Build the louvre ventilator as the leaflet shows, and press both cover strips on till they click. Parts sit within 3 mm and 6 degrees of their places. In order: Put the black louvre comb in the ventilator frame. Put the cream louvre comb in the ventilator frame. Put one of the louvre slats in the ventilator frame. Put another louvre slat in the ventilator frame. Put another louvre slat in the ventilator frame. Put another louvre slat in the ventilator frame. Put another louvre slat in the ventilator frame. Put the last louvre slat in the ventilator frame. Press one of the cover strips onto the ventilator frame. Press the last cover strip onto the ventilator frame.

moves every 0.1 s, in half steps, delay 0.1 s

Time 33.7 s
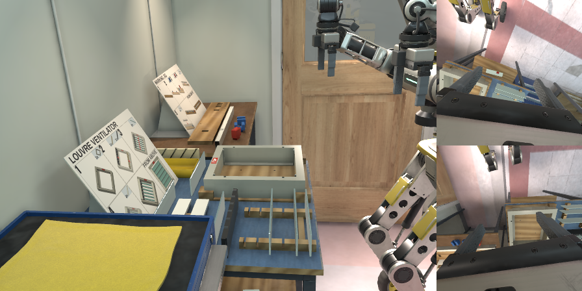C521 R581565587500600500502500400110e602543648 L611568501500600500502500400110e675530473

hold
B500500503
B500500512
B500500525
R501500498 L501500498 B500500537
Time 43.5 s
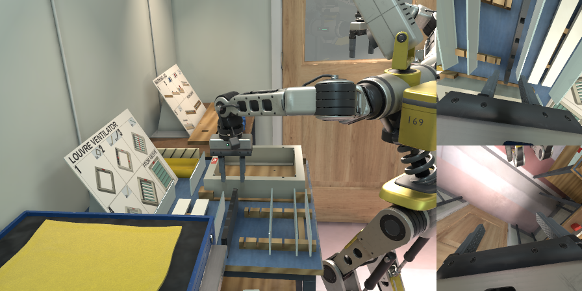C521 R636566662500600500418500443110e701539646 L497621505500600500401500515042e552554459

L500500500500500500500
hold
hold
hold
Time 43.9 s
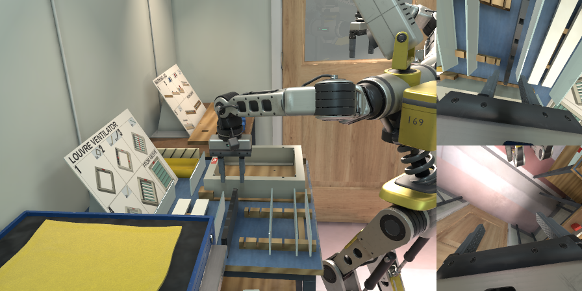C521 R636566662500600500418500443110e701539646 L497621505500600500401500516042e552554460

L495516473500500500480
L490534442
R500498500 L486548423
L486554425
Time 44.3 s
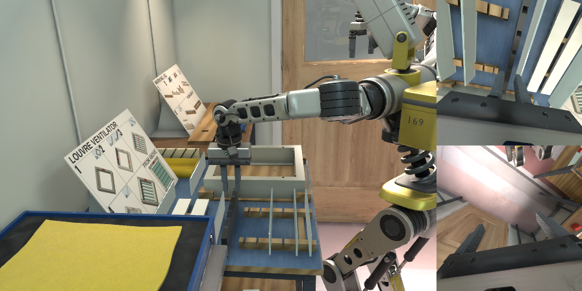C521 R636566662500600500418500443110e701539646 L495626497500600500401500516022e554554459

L492556451499500502500
L496548480
L501528496
L500510500
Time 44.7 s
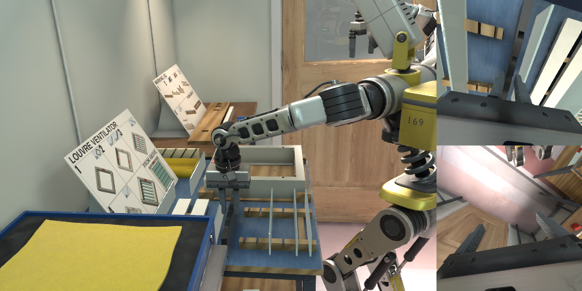C521 R636565662500600500418500443110e701539646 L494637488500600500401500516022e555556458

hold
L500500500500500500478
hold
hold
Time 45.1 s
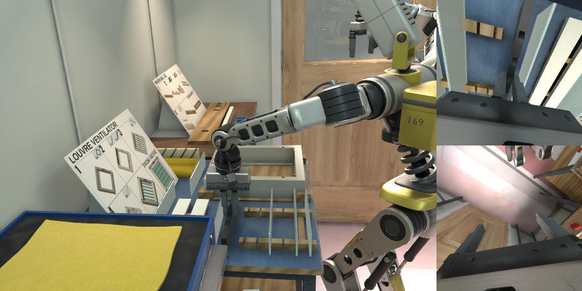C521 R636565662500600500418500443110e701539646 L494637488500600500401500516013e554556458

hold
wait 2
L500468500
L500434500
L501410503
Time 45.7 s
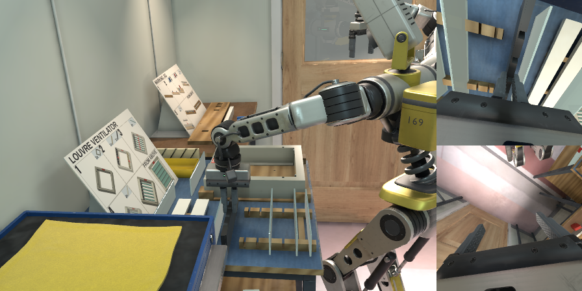C521 R636565662500600500418500443110e701539646 L494633488499600500401499516013e555556458

L502404505500504500500
L507424517500516500500
L513452530500528500500
L517478537500534500500
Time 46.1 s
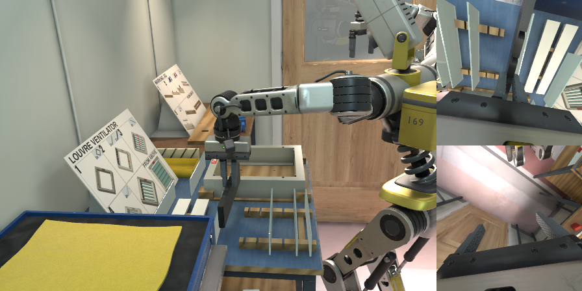C521 R636565662500600500418500443110e701539646 L495615490499600500403499524013e559552457

L517494537500536500500
L516500539500536500500
L516500539500536500500
L516498539500536500500
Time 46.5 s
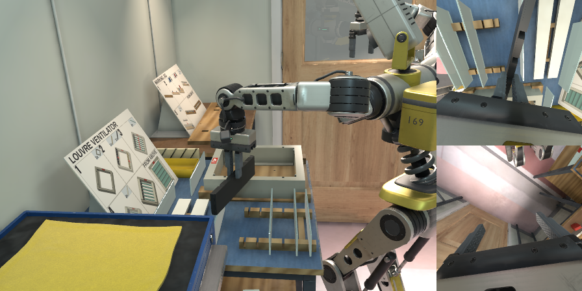C521 R636565662500600500418500443110e701539646 L498614499499600500413499548013e558552458

L516500539501536498500e485514501
L516500539501536498500
L516500539500536500500
L517498537500536500500
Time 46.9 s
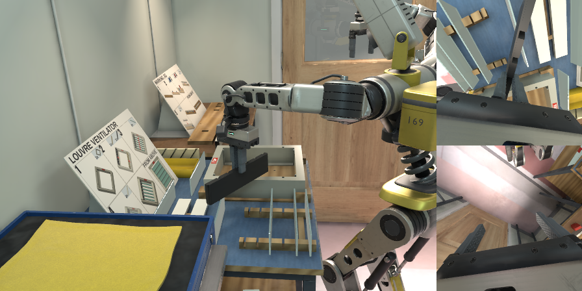C521 R636565662500600500418500443110e701539646 L502614507500600500429500570013e555554458

L516498539500536500500
L516500539500536500500
L516500539500536500500
L516498539500536500500
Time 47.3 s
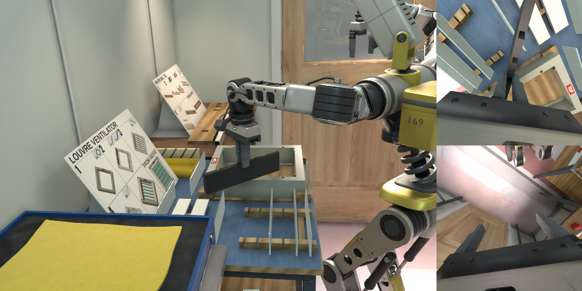C521 R636565662500600500418500443110e701539646 L505614515500600500451500587013e551556459

L516500539500536500500
L517500537500536500500
L517500537500536500500
L516498539500536500500
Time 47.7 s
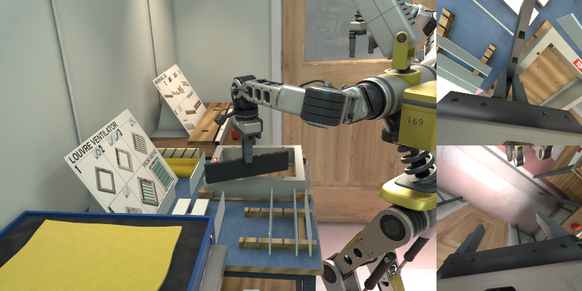C521 R636565662500600500418500443110e701539646 L509614524499600500476500597013e546558461

L516498539500536500500
L516498539500536500500
L517502537501534498500
L513514530501528498500
